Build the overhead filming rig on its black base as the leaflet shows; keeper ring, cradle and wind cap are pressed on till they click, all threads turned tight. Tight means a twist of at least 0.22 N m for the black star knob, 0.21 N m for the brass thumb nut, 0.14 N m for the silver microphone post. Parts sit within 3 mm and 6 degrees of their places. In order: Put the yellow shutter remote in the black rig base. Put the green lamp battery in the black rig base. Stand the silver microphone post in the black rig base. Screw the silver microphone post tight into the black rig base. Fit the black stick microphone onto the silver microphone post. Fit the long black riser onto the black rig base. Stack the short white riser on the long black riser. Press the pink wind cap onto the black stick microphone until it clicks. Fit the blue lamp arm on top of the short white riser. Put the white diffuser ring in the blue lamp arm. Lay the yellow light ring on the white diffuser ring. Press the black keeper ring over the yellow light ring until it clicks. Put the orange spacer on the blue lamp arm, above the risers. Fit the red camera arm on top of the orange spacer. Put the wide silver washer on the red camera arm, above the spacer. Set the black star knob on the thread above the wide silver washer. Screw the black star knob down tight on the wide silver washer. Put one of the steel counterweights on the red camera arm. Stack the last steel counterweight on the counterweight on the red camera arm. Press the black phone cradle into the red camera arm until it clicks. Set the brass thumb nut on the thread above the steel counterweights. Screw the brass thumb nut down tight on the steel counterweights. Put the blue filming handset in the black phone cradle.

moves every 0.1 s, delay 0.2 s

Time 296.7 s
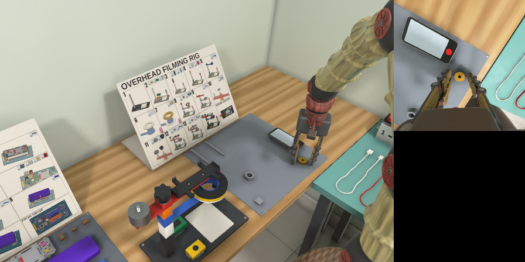C540 R589693446500600500595500470043e585549372

R500499499500500500475
hold
R500498499
hold
hold
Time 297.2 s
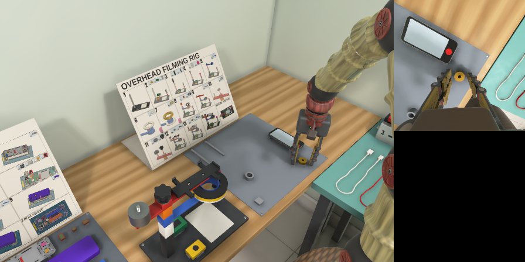C540 R589693446500600500595500470042e585549372

hold
hold
hold
hold
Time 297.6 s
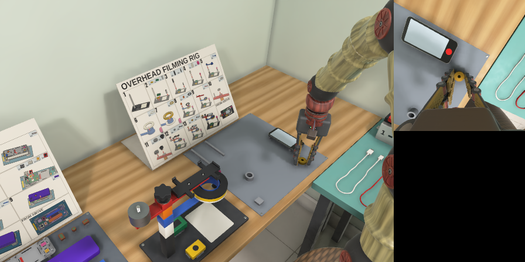C540 R589693446500600500595500470026e585549372

R500498499500500500490
hold
hold
hold
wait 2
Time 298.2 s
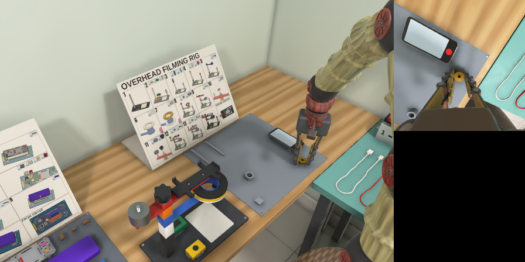C540 R589693446500600500595500470026e585549372

R499489498
R498479497
R491466492501497500500
R484459486500493500500
R475454480500489500500
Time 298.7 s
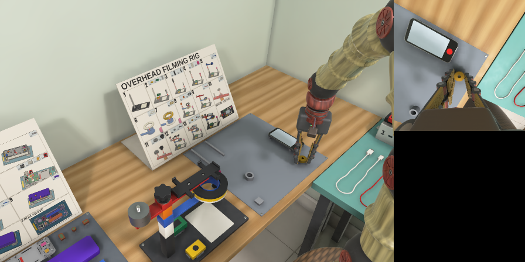C540 R589691446500600500595500470026e585547369

R470455475499485500500
R466459472499479500500
R464461471499474501500
R463463470499470501500
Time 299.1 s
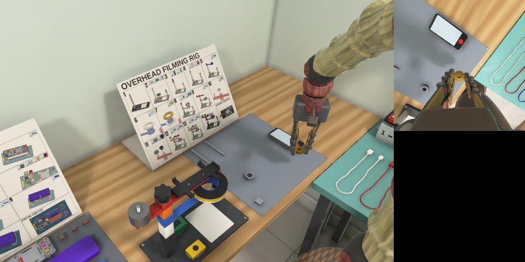C540 R580673439501600501599499483026e581540354

R462464469499468501500
R460467467499467501500
R459468467499467501500
R459469466499467500500
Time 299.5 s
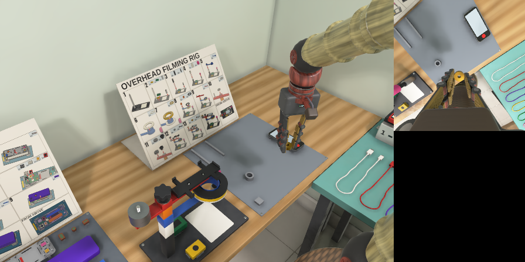C540 R565659427501600501598499522026e580535338

R459470467499467501500
R459471467499467501500
R459473466499467501500
R458473466499467501500
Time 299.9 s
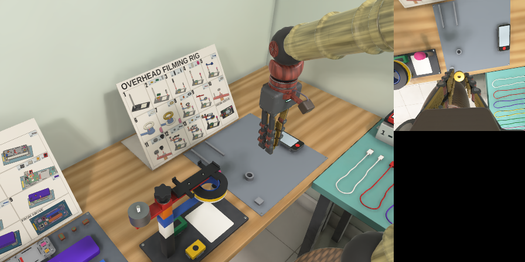C540 R551648416501600501582498558026e581533324

R457475466499467501500
R457476466499467501500
R457477465499467501500
R457478465498467501500
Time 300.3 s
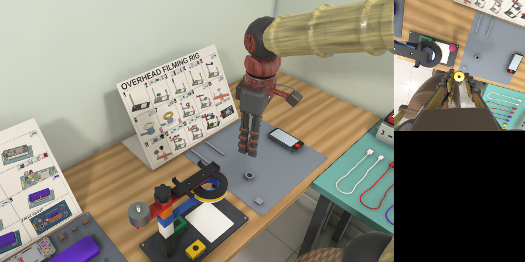C540 R532636401501600501543498590026e586533317

R456479465498467501500
R455480465499467500500
R455482465499467501500
R455484464499467501500
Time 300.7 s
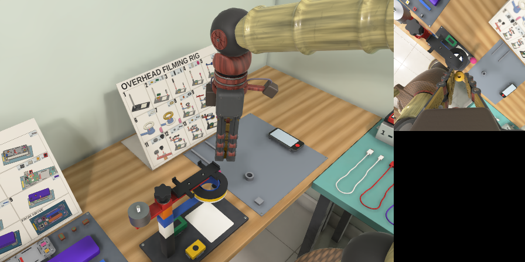C540 R517629389501600501505499600026e588532317

R455485464498468501500
R455487464499473501500
R455490464499478501500
R455495463499483501500
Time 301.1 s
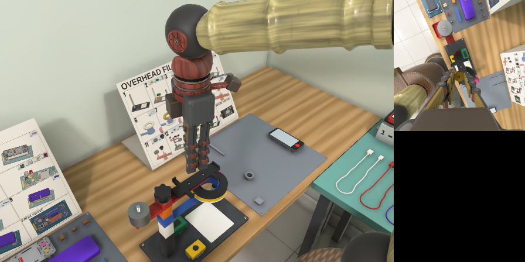C540 R496622373501600501456499590026e585532321

R456500465499486501500
R463509471499492501500
R474516479
R487519489
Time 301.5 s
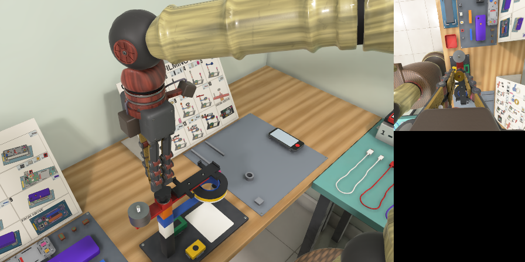C540 R478620359501600501435500576026e575532325

R496517496
R501511500
hold
hold
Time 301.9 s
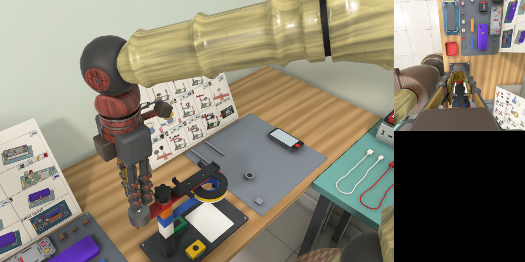C540 R470626353501600500433500574026e569532326

hold
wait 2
R503498501
hold
hold
